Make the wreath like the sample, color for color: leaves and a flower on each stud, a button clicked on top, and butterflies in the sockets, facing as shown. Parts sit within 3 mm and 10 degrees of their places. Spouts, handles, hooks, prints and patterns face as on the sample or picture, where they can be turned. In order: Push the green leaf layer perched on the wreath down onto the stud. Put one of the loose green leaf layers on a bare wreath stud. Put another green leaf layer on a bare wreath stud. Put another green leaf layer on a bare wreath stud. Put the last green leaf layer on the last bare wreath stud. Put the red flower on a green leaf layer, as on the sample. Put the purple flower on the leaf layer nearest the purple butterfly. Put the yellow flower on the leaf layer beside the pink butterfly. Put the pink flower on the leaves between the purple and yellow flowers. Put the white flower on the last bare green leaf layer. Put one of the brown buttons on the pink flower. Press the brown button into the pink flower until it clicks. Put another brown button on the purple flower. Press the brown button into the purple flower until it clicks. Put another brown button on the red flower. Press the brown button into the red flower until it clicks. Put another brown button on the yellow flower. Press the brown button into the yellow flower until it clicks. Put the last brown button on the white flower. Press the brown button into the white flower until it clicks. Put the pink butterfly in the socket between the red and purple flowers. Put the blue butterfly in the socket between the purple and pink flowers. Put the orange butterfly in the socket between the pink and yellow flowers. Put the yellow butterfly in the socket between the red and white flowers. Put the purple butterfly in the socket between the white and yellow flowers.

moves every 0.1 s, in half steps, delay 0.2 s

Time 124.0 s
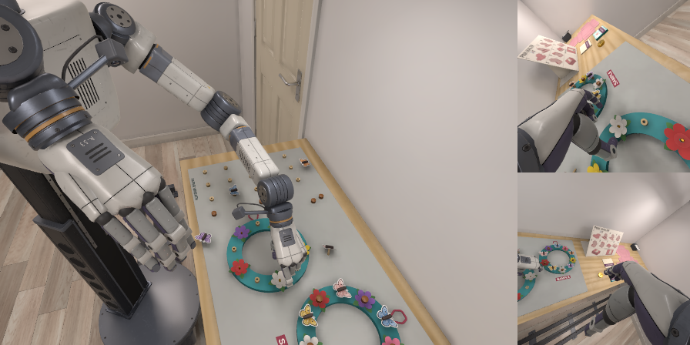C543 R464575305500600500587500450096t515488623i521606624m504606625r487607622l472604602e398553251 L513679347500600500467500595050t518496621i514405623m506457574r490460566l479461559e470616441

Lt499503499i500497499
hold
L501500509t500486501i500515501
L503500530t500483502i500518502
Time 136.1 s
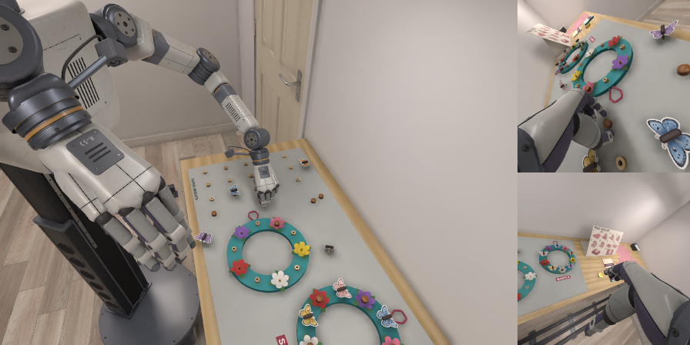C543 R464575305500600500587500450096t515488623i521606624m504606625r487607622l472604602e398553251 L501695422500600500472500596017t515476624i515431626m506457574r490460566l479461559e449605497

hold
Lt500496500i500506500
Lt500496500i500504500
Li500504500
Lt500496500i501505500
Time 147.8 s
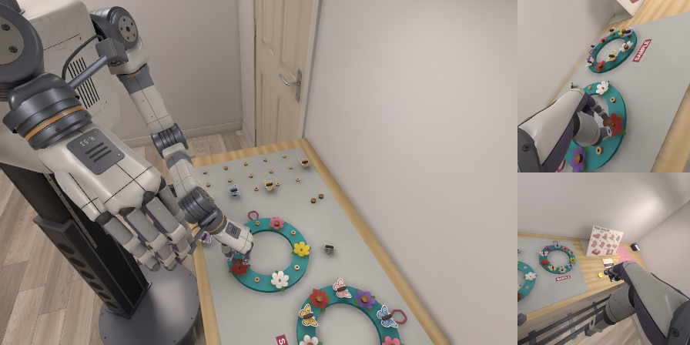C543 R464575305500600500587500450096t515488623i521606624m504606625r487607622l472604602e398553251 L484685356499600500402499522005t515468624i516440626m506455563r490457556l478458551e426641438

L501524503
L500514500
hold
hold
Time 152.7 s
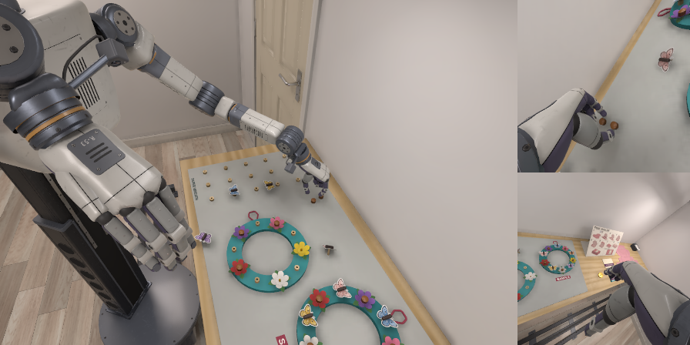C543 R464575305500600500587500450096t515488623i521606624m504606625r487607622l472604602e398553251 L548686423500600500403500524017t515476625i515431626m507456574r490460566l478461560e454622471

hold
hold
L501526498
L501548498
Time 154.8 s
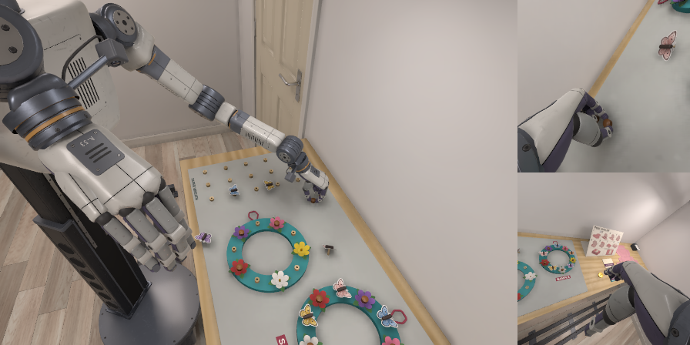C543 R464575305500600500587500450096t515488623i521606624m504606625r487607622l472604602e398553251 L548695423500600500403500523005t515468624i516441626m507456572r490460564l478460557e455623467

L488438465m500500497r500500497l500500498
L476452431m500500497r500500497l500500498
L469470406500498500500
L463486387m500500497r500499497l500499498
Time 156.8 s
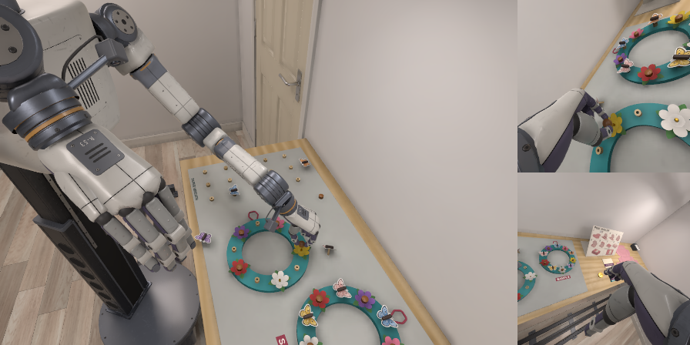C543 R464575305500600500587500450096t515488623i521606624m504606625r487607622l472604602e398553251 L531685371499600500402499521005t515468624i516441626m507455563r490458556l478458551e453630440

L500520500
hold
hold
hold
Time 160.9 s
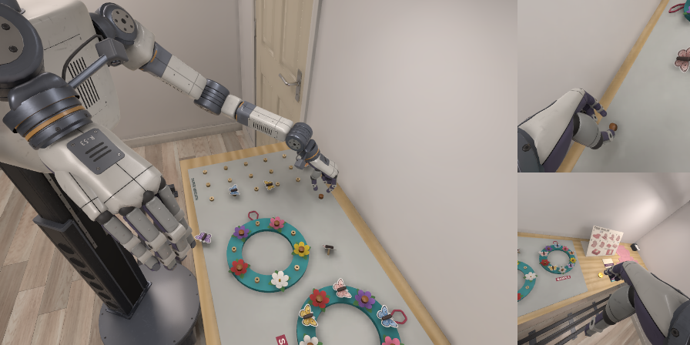C543 R464575305500600500587500450096t515488623i521606624m504606625r487607622l472604602e397553251 L555686428500600500403500524017t515476625i515431626m506456574r490460566l478461560e459619469

hold
hold
L501524498
L501546496
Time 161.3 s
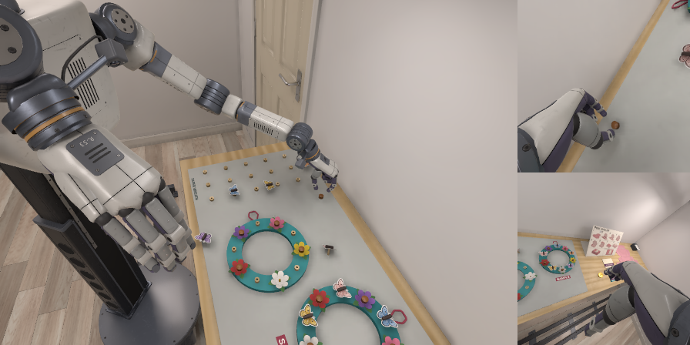C543 R464575305500600500587500450096t515488623i521606624m504606625r487607622l472604602e398553251 L556686429500600500403500523017t515476625i515431626m506456574r490460566l478461560e459619469

L501550496
L501532498
L500516500
hold
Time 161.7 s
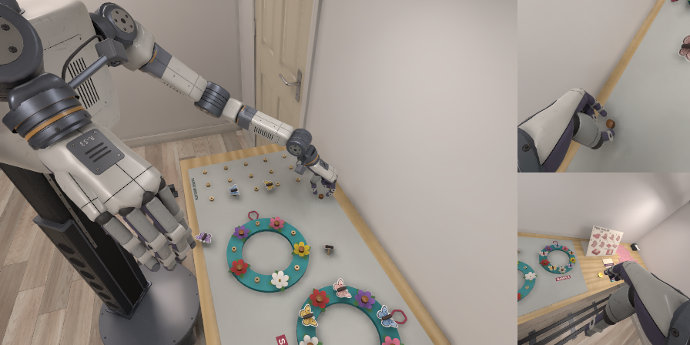C543 R464575305500600500587500450096t515488623i521606624m504606625r487607622l472604602e398553251 L556693429500600500403500523017t515476625i515431626m506456574r490460566l478461560e460620465

hold
Li500500499
hold
Lt500493500i500506500
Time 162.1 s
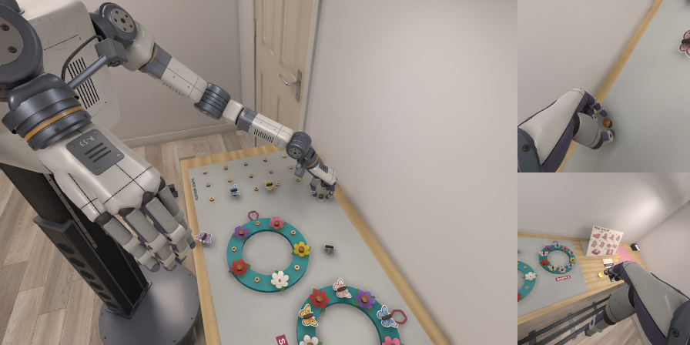C543 R464575305500600500587500450096t515488623i521606624m504606625r487607622l472604602e398553251 L556695429500600500403500524017t515476625i515431626m506456574r490460566l478461560e460620464

Li500503500
Li500504500
Lt500493499i500505500
Lt500494499i500504500
Li500505500
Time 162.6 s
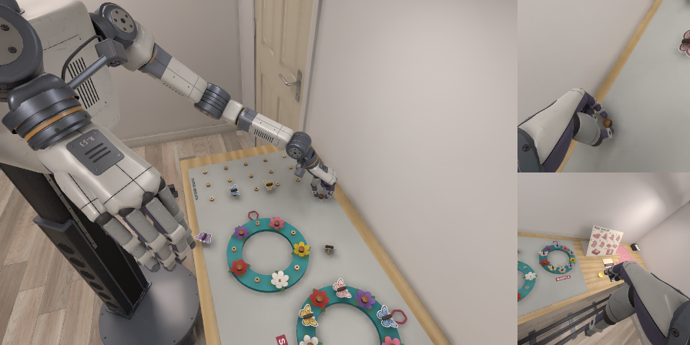C543 R464575305500600500587500450096t515488623i521606624m504606625r487607622l472604602e398553251 L556695429500600500403500523009t515470625i516435625m506456574r490460566l478461560e460620464

Lt500497499i500503499
Lt500493498i501507498m500500498r500499498l501499498
Lt501489496i502511496m500500497r500500497
Lm500500497l501500497
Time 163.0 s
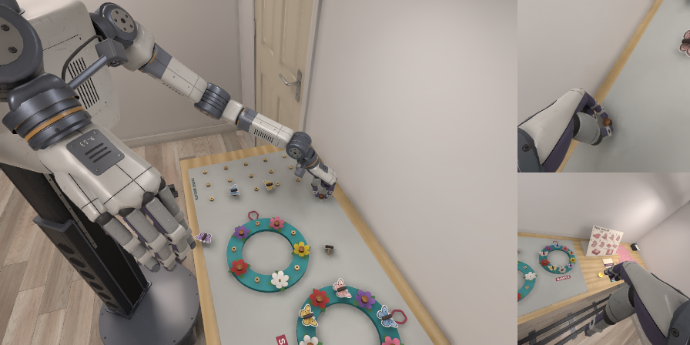C543 R464575305500600500587500450096t515488623i521606624m504606625r487607622l472604602e398553251 L556695429500600500403500523005t515467625i515438626m506456574r490460566l478461560e460620464

L500488500t501488496i502512496m500500497r500500497l501500497
L500468500t501488497m500500497r500500497
L496448492m500500497r500500497l500500498
L486436477i501511497m500500497r500500497l500500498e495492528
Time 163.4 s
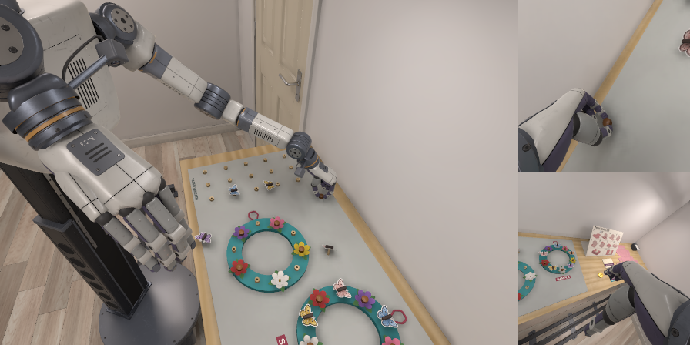C543 R464575305500600500587500450096t515488623i521606624m504606625r487607622l472604602e398553251 L556695429500600500403500523004t515467624i516439625m506456572r490460564l479461557e460620464

L472444449
L458460421m500500497r500499497l500499498
L446480399
L444492392
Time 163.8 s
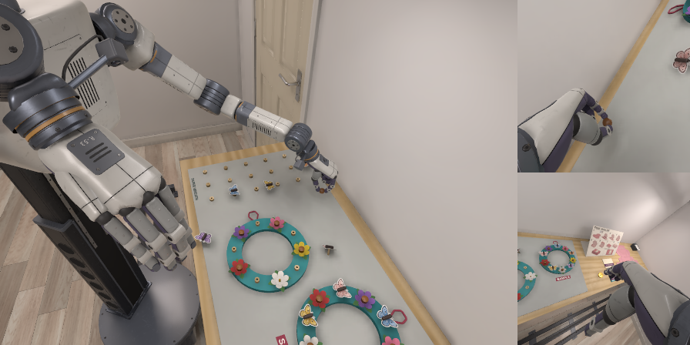C543 R464575305500600500587500450096t515488623i521606624m504606625r487607622l472604602e398553251 L553683424500600500403500523004t515466624i515439625m506456568r490460560l479460554e459619469

L444498392500498500500m500500497r500499498l500499498
L444500394
L442502393
L442502393499500502500m500499499r499498499e489520442
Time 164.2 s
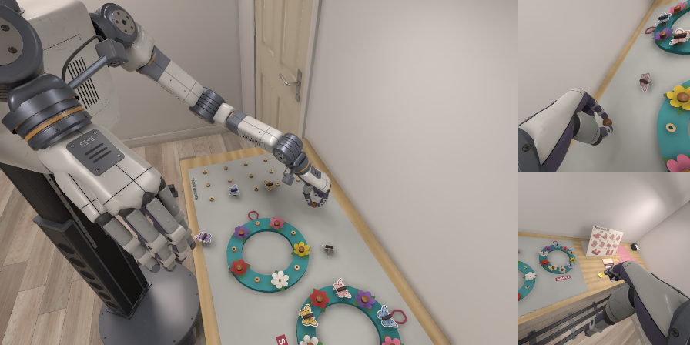C543 R464575305500600500587500450096t515488623i521606624m504606625r487607622l472604602e398553251 L543681404500600500403500523004t515466624i515439626m507456565r490459558l478459552e455625462

L444500394e490518438
L444498392500498500500e490516434
L443500391
L444500394
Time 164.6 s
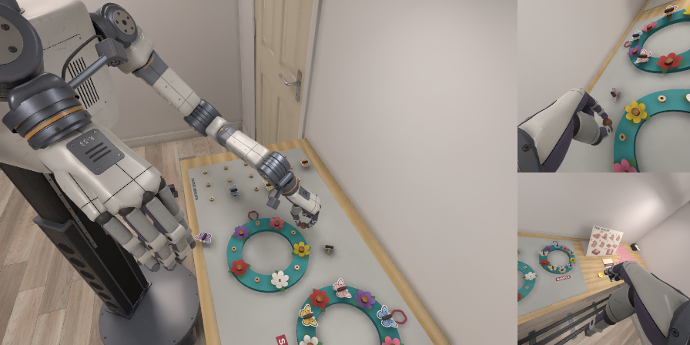C543 R464575305500600500587500450096t515488623i521606624m504606625r487607622l472604602e398552251 L532681383500600500403500522004t515466624i515439626m507455563r490457556l478459551e453629451

L444502394
L444504394
L452512409
L465522434
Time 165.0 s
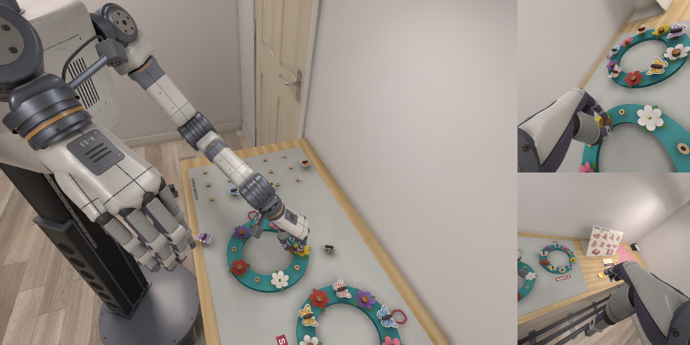C543 R464575305500600500587500450096t515488623i521606624m504606625r487607622l472604602e398553251 L521681361500600500402500522005t515466624i515439626m507455563r490457556l478459551e449632436

L479524462
hold
hold
hold
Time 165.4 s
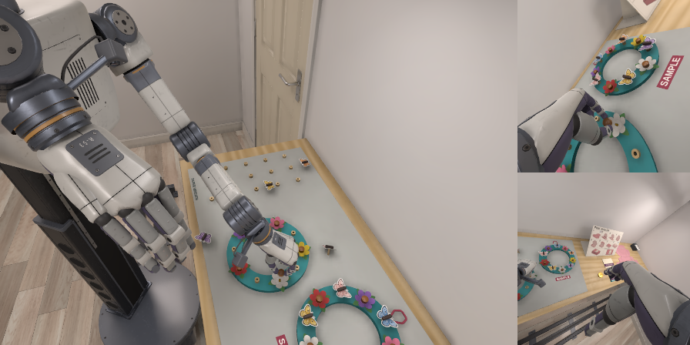C543 R464575304500600500587500450096t515488623i521606624m504606625r487607622l472604602e398553251 L513684347500600500402500521005t515466624i515439626m507455563r490457556l478459551e446632424

hold
L500514500
L501528498
L500532500e503498497
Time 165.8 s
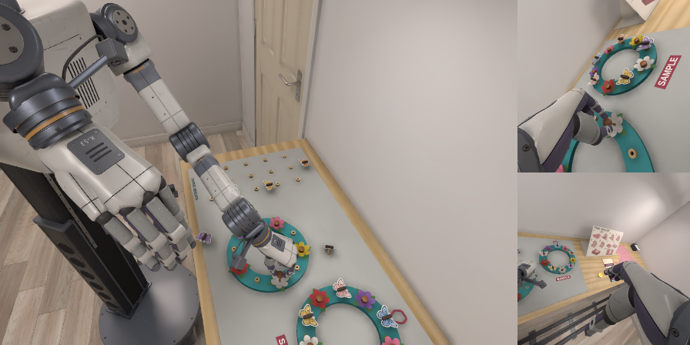C543 R464575305500600500587500450096t515488623i521606624m504606625r487607622l472604602e398553251 L513685347500600500402500522005t515466624i515439626m507455563r490457556l478459551e446632424

L500524500
L501514503
L500506500
hold
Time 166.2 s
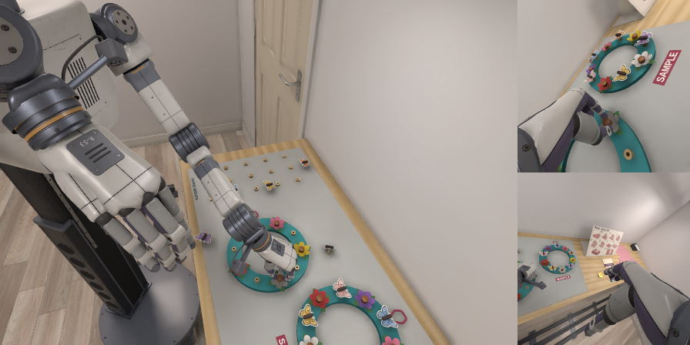C543 R464575305500600500587500450096t515488623i521606624m504606625r487607622l472604602e398553251 L513690347500600500402500522005t515466624i515439626m507455563r490457556l478459551e446632424

hold
L500498500t501494498i501507498
Lt500499500i500501500
L500498500t500502500i500498500
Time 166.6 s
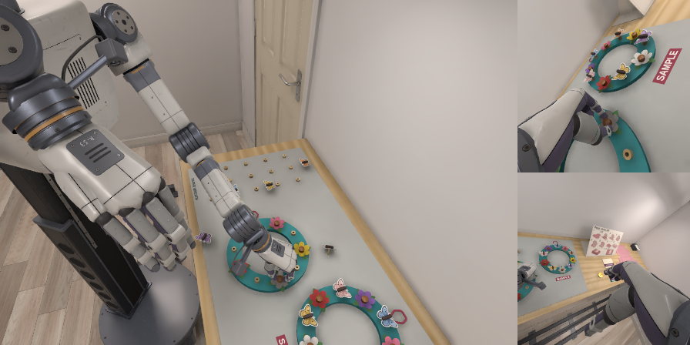C543 R464575305500600500587500450096t515488623i521606624m504606625r487607622l472604602e398553251 L513691347500600500402500522004t515466624i515439626m507455563r490457556l478459551e446632424

L500496500t500504500i500496500
Lt500506500i500495500m500500502r500501502l500501501
L500494500m500502504r500502504l500501503
L500486500t500503500i500498500m500502508r500501503l501503504
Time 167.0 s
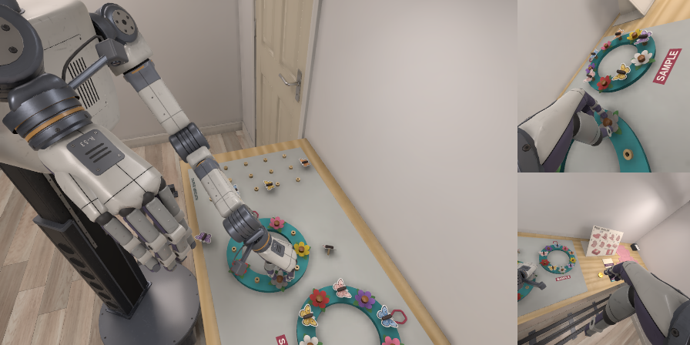C543 R464575305500600500587500450096t515488623i521606624m504606625r487607622l472604602e398553251 L513690347500600500402500522008t515469625i515436626m507455563r490457556l478459551e446632424

L504480499m500501504r500501506l501501505
L524484497m500500502
L541492496m500500502r500500504l501500503
L537500495r500500502l500500502
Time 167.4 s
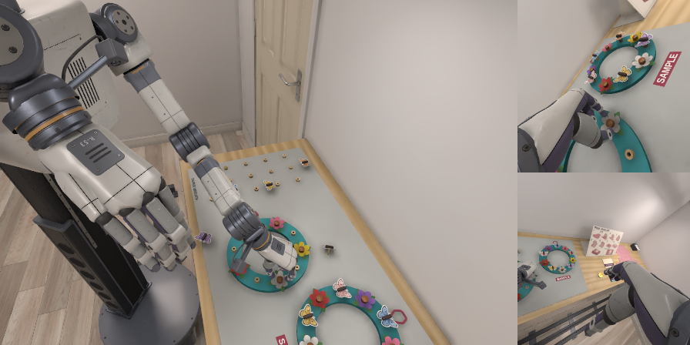C543 R464575305500600500587500450096t515488623i521606624m504606625r487607622l472604602e398553251 L513688346500600500402500522013t515473625i515433626m507457569r490459560l478461555e447632424

L518508497r500500502l500500502
L504510499m499500502
L499510502m499500502l501500501
L497512501m500500502r500501501
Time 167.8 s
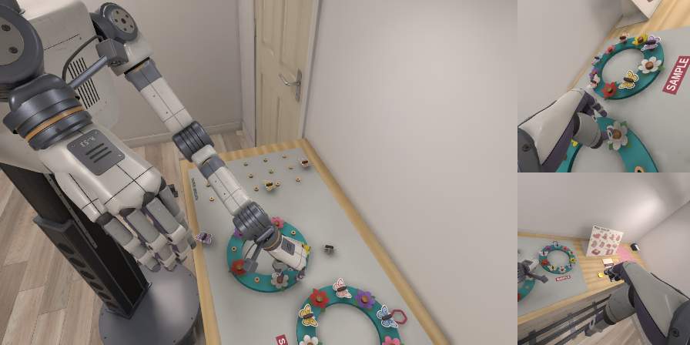C543 R464575305500600500587500450096t515488623i521606624m504606625r487607622l472604602e398553251 L519688346500600500402500522013t515473624i515433626m507457571r490459564l478461558e450630421

L497516501m500500502
L499516502m500499502
hold
L499514502502498501500
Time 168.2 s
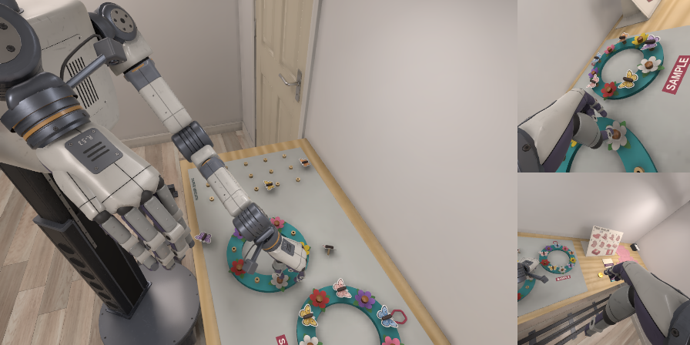C543 R463574305500600500587500450096t515488623i521606624m504606625r487607622l472604602e398553251 L519688346500600500402500522013t515473624i515432626m506457573r490460566l479461559e450629421

hold
hold
L499492502t502507501i500495500
L503472505500500500500t502509501
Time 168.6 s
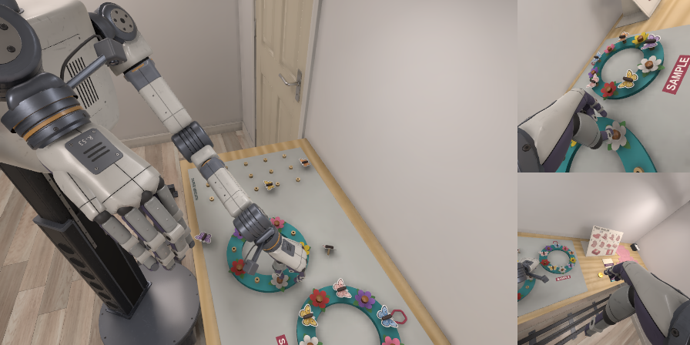C543 R463575305500600500587500450096t515488623i521606624m504606625r487607622l472604602e398553251 L519688346500600500402500521013t514473624i515432626m506456574r490460566l479461559e450629420

L521456519495498503500t501508500
L540456540487494506500t500502500
L557470558479490512500
L568486568474488517500t499498500e530490550
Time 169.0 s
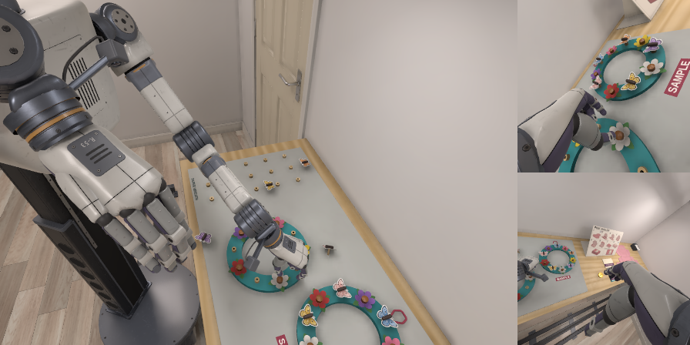C543 R464575304500600500587500450096t515488623i521606624m504606625r487607622l472604602e398553251 L520684347499600499402499521023t516481625i516428626m506456575r490460566l479461559e451630422

L572496569470486520500e529488547
L569500566469484519500e526486542
L564500563467484517500
L563502564467484517500
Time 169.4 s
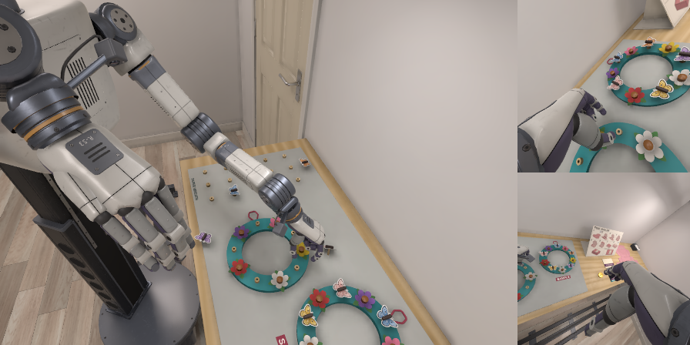C543 R463575305500600500587500450096t515488623i521606624m504606625r487607622l472604602e398553251 L532680359489598483401492514022t515479625i516428626m506456574r490460566l479461559e456628431

L568506568467484517500
L570510571470486516500
L557520558478490510500
L540524540486494506500
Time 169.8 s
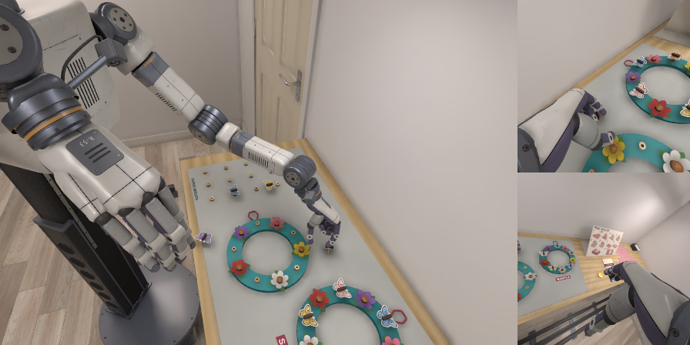C543 R463575305500600500587500450096t515488623i521606624m504606625r487607622l472604602e398553251 L545680370481590460402482506022t515479625i516428626m506456574r490460566l479461559e461625437

L521520519
L506508506
hold
hold
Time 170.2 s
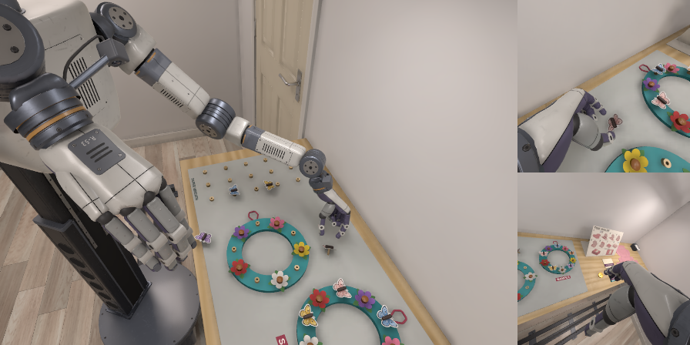C543 R464575305500600500587500450096t515488623i521606624m504606625r487607622l472604602e398553251 L553684379478583449403477504022t515479625i516428626m506456574r490460566l479461559e466620437

hold
L502504494
L502508488
L502510482
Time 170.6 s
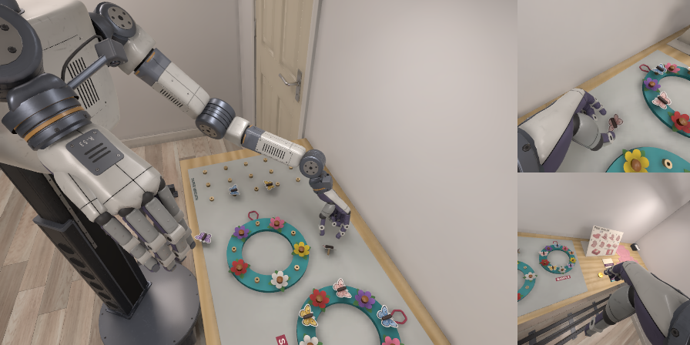C543 R464575305500600500587500450096t515488623i521606624m504606625r487607622l472604602e398553251 L553684379479583449403477504022t515479625i516428626m506456574r490460566l479461559e466620437

L500514481
L502520482501502498500
L502522486
L501522490
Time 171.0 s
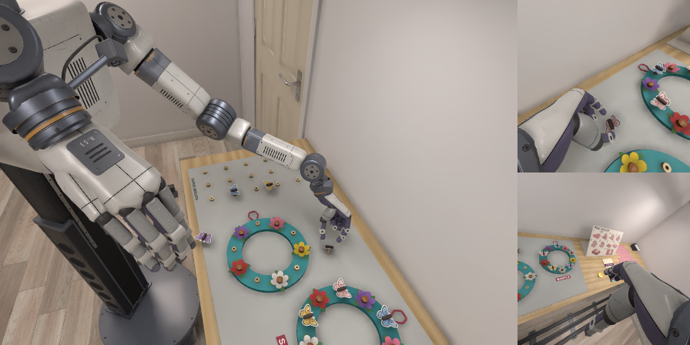C543 R464575305500600500587500450096t515488623i521606624m504606625r487607622l472604602e398553251 L553686377479583449403477504022t515479625i516428626m506456574r490460566l479461559e467619434

L499520496
L498520499
L496520501
L496514501
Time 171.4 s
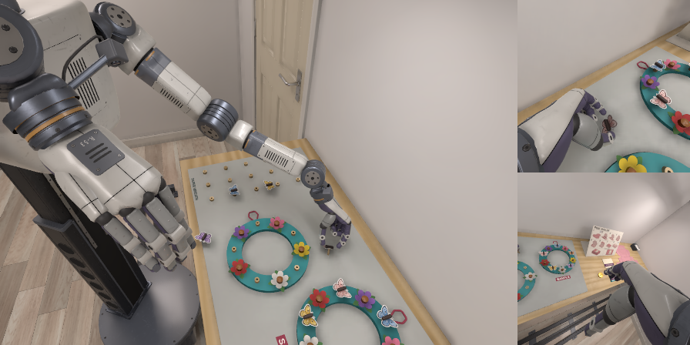C543 R464575305500600500587500450096t515488623i521606624m504606625r487607622l472604602e398553251 L554690374479584449403478504022t515479625i516428626m506456574r490460566l479461559e468617430

hold
hold
Lt500494500i499506500
hold
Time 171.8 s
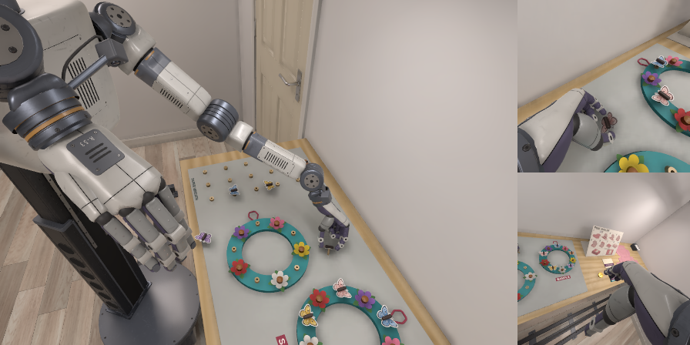C543 R464575305500600500587500450096t515488623i521606624m504606625r487607622l472604602e398553251 L553693374479584449403478504022t515479625i516428626m506456574r490460566l479461559e469616428

Lt500494500i500507500
Lt500494500i500507500
L500502500t500499500i501507500
Lt500498499i500504499
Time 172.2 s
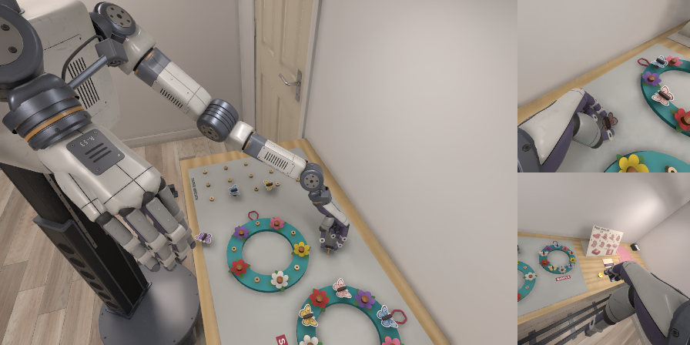C543 R464575305500600500587500450096t515488623i521606624m504606625r487607622l472604602e398553251 L553693374479584450403478504014t515474625i515434626m506456574r490460566l479461559e469616428

Lt501493498i501507498m500500498r500499498l500500499
Li501505498m500500497r500500497l500500497
L500500500t501491498i501506498
L500496500m500500497r500500497
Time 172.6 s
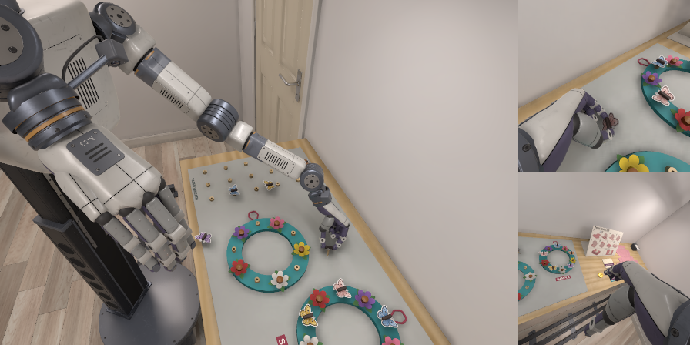C543 R464575305500600500587500450096t515488623i521606624m504606625r487607622l472604602e398553251 L553693374479584449403478504012t515473625i515437626m506456574r490460565l479461559e469616428

L502490501t500493499m500500497r500500497l501499498
L502476501m500500497
L498462499
L488444498504508499500m500500497r500499498l500499498
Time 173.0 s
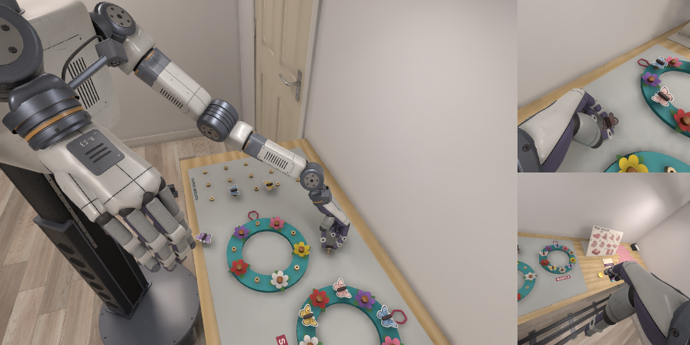C543 R464575305500600500587500450096t515488623i521606624m504606625r487607622l472604602e398553251 L553692374479584450403478504011t515472624i516436625m506456570r490460561l479460555e468616429

L472432497509518497500
L440438496519532493500
L408456493525544489500
L388476489531554483500e461530561
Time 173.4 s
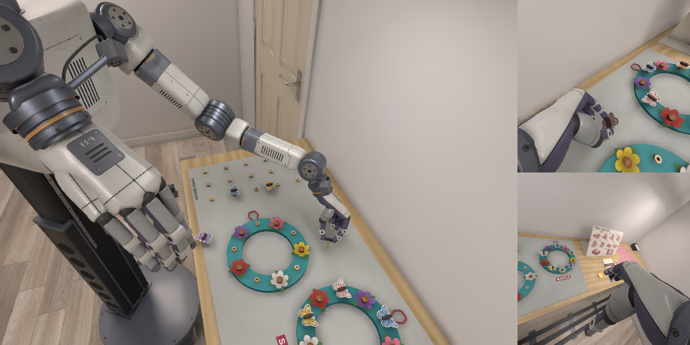C543 R464575305500600500587500450096t515488623i521606624m504606625r487607622l472604602e398553251 L550681374477586455403479511011t515472625i516436625m506456567r490459559l479459553e465620435

L382488487532560479500e466522560
L382496487531564474500
L384500490528566471500
L385500490525568468500
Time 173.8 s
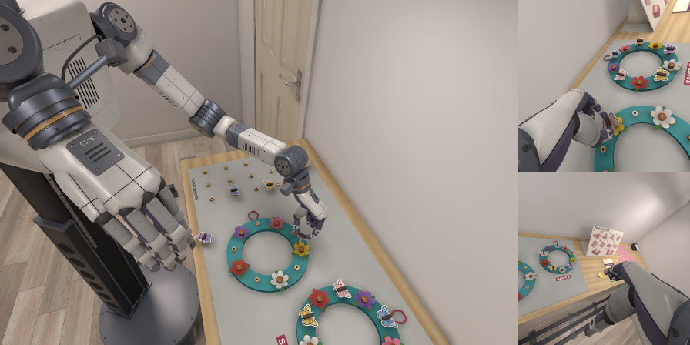C543 R464575305500600500587500450096t515488623i521606624m504606625r487607622l472604602e397553251 L529676373477596483410486541011t515472625i516436625m506456567r490459559l479459553e458626447

L385500492523566467500
L380500493519564466500
L378502494515560465500
L379506497510556468500
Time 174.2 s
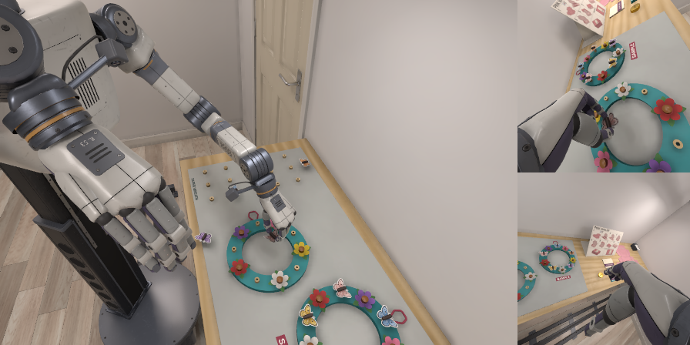C543 R464575305500600500587500450096t515488623i521606624m504606625r487607622l472604602e397553251 L509676372494600505430493571011t515472625i516436625m506456567r490459559l479459553e451629458

L385510497507548473500
L410518498502532482500
L440524497499520489500
L473520500t501493498r500499500
